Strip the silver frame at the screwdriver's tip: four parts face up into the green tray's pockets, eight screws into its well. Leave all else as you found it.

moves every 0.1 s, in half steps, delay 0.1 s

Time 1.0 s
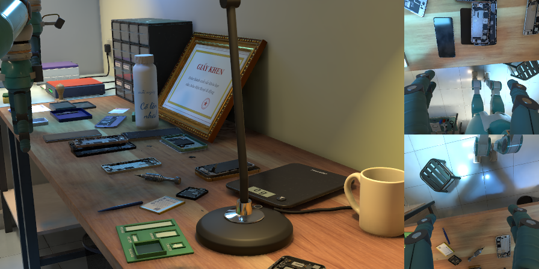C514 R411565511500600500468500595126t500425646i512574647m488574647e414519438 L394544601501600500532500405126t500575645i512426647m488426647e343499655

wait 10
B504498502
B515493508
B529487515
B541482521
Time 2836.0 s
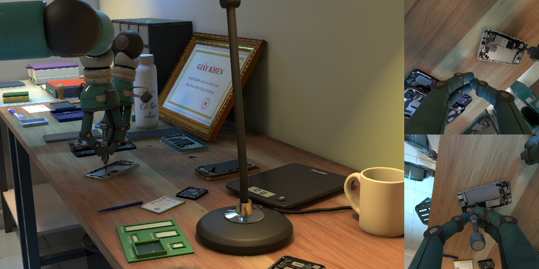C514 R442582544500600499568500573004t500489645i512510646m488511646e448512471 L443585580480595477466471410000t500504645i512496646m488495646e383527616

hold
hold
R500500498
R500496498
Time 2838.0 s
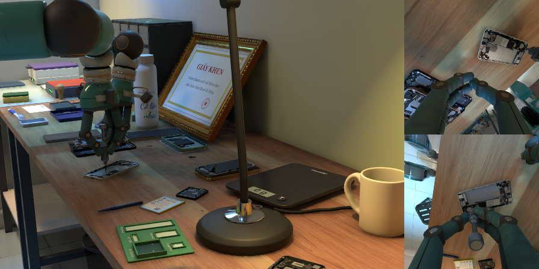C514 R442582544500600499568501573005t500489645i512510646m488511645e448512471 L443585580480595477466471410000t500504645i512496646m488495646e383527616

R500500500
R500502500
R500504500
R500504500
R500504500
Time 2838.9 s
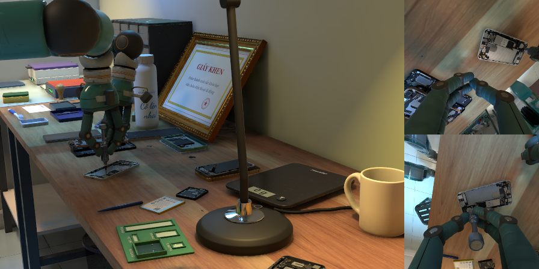C514 R442582544500600499568500573004t500489645i512510646m488511645e448512471 L443585580480595477466471410000t500504645i512496646m488495646e383527616

hold
R500500498
R500496498
R500496500
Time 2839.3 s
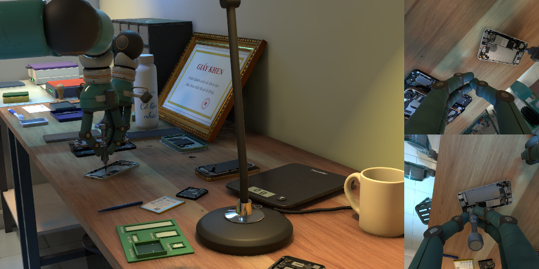C514 R442582544500600499568501573005t500489645i512510646m488511645e448512471 L443585580480595477466471410000t500504645i512496646m488495646e383527616

R498496500
R498500500
R500502500
R500504500
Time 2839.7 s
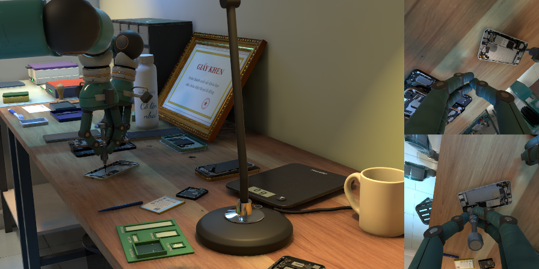C514 R442582544500600499568500573005t500489645i512510646m488511645e448511471 L443585580480595477466471410000t500504645i512496646m488495646e383527616

R500506500
hold
R500504500
hold
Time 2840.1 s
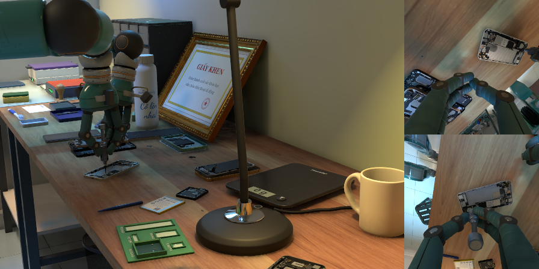C514 R442582544500600499568500573004t500489645i512510646m488511645e448512471 L443585580480595477466471410000t500504645i512496646m488495646e383527616

hold
hold
R500500498
R500496498
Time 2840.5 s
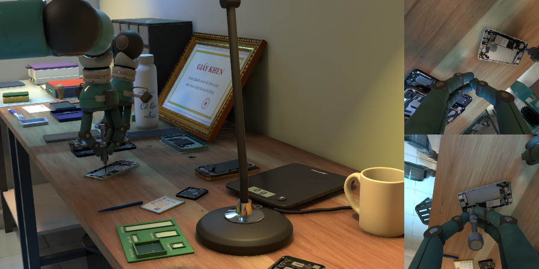C514 R442582544500600499568500573004t500489645i512510646m488511645e448512471 L443585580480595477466471410000t500504645i512496646m488495646e383527616

hold
hold
R500500500
R500502500
R500504500
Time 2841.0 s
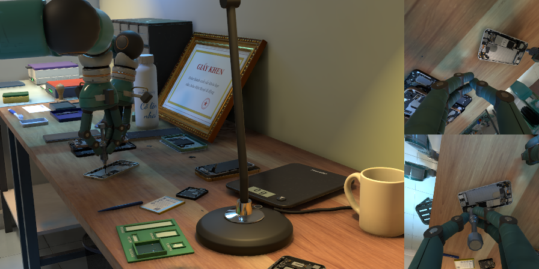C514 R442582544500600499568500573005t500489645i512510646m488511645e448512471 L443585580480595477466471410000t500504645i512496646m488495646e383527616

R500506500t500520489m500483492
hold
R500506500
hold
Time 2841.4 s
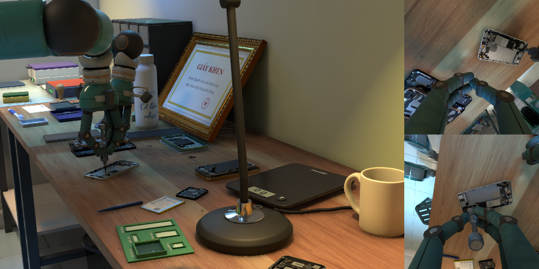C514 R442582544500600499568500573004t500489645i512510646m488511645e448512471 L443585580480595477466471410000t500504645i512496646m488495646e383527616

hold
hold
hold
hold
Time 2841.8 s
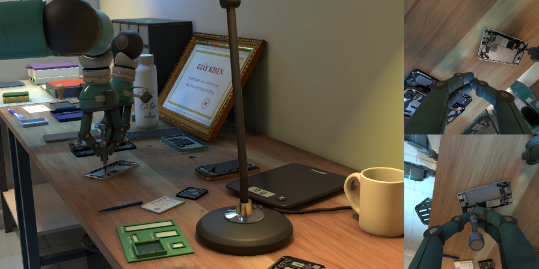C514 R442582544500600500568500573004t500489644i512510646m488511645e448512471 L443585580480595477466471410000t500504645i512496646m488495646e383527616

hold
hold
hold
hold
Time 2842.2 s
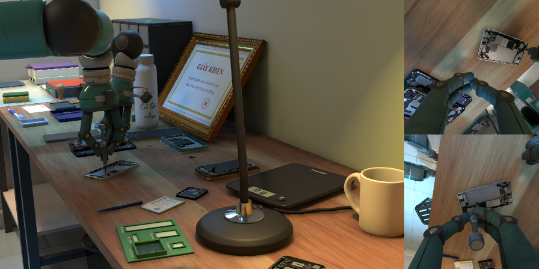C514 R442582544500600500568500573004t500489644i512510646m488511645e448512471 L443585580480595477466471410000t500504645i512496646m488495646e383527616

hold
hold
hold
R502504498500470500500
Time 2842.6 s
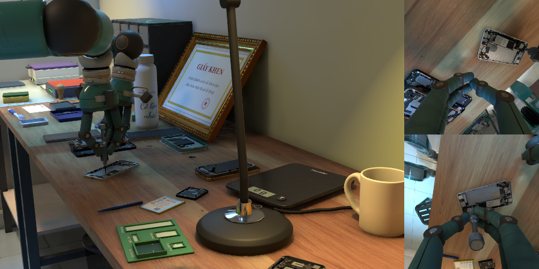C514 R442582544500600500568500573004t500489644i512510646m488511645e448512471 L443585580480595477466471410000t500504645i512496646m488495646e383527616

R502504498500438502500
R502504498500414502500e500500498
R501504496500402500500
R502504498500396500500
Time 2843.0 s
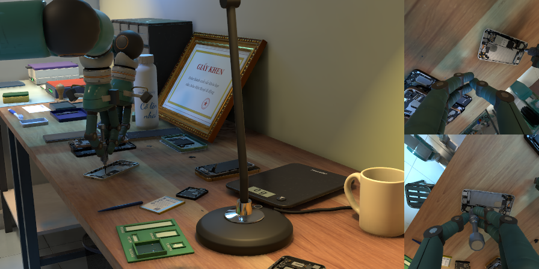C514 R442582544500600500518500598004t500489644i512510646m488511645e448512470 L443585580480595477466471410000t500504645i512496646m488495646e383526616

R502504498500396500500e500500500
R502504498500394500500
R502502500500394500500
R502502500498396500500
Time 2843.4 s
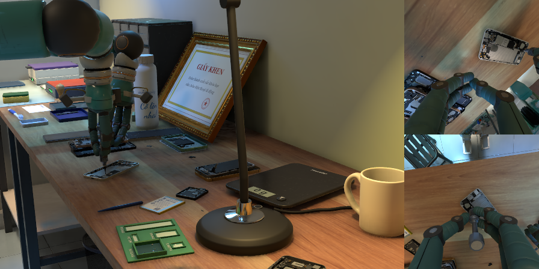C514 R442583543500600500444500583004t500489644i512510646m488511645e448512470 L443585580480595477466471410000t500504645i512496646m488495646e383527616

R502502500500404500500e500498500
R500502500500438500500
R500502500500476500500
hold
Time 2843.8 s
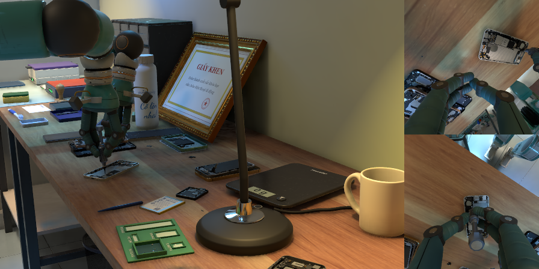C514 R443583543500600500413500549004t500489644i512510646m488511645e448512470 L443585580480595477466471410000t500504645i512496646m488495646e383527616

hold
hold
R500496500
R500492500
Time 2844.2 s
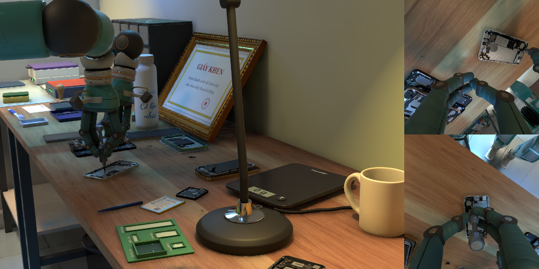C514 R443583543500600500413500549004t500489644i512510646m488511645e448512470 L443585580480595477466471410000t500504645i512496646m488495646e383527616

hold
hold
R502500498
hold
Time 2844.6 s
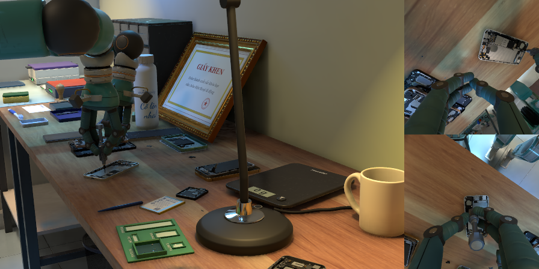C514 R443582543500600500413500549004t500489645i512510646m488511645e448512470 L443585580480595477466471410000t500504645i512496646m488495646e383527616

hold
R500502500
R500504500
R500504500
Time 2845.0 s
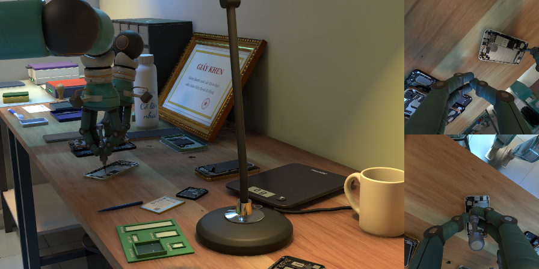C514 R443582543500600500413500549004t500489645i512510646m488511645e448512469 L443585580480595477466471410000t500504645i512496646m488495646e383527616

R500504500
hold
R500504500
hold
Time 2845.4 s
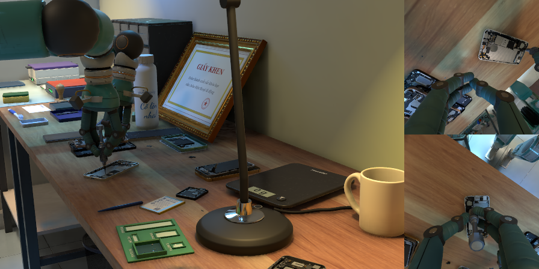C514 R443582543500600500413500549004t500489644i512510646m488511645e448512469 L443585580480595477466471410000t500504645i512496646m488495646e383527616

hold
hold
hold
hold
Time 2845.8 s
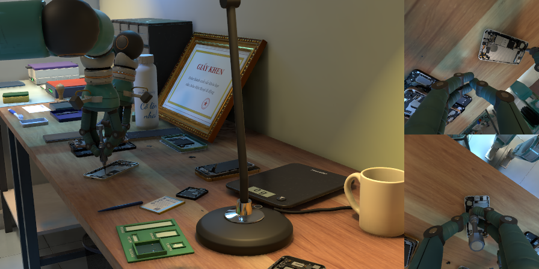C514 R443582543500600500413500549004t500489644i512510646m488511645e448512469 L443585580480595477466471410000t500504645i512496646m488495646e383527616

hold
hold
hold
R500504498500496500500
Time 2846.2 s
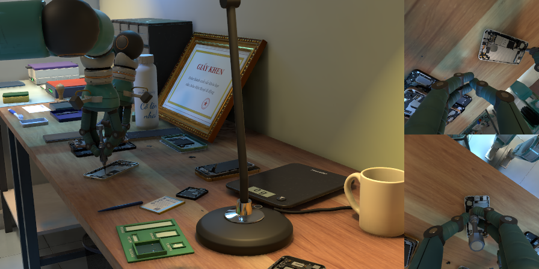C514 R443582543500600500413500549004t500489644i512510646m488511645e448512469 L443585580480595477466471410000t500504645i512496646m488495646e383527616

R500504498500470500500
R502504500500442500500
R502504502498418500500
R502504502498404500500e500498502
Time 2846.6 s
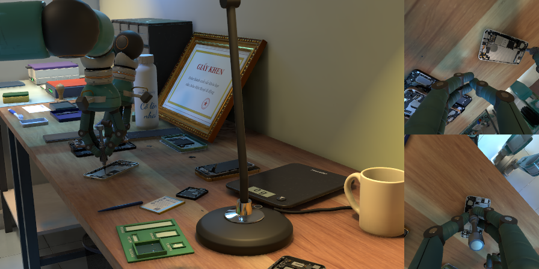C514 R443582543500600500401500514004t500489644i512510646m488511645e448513470 L443585580480595477466471410000t500504645i512496646m488495646e383527616

R500504502500396500500
R500504500500396500500
R500504500500396500500e500500500
R500504502500396500500
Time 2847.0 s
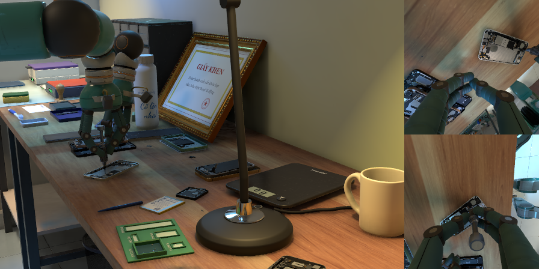C514 R443582543500600500418500442004t500489644i512510646m488511645e448512470 L443585580480595477466471410000t500504645i512496646m488495646e383527616

R500504502500396500500
R500504502500402500500
R500504500500438500500e500498500
R500504500500476500500
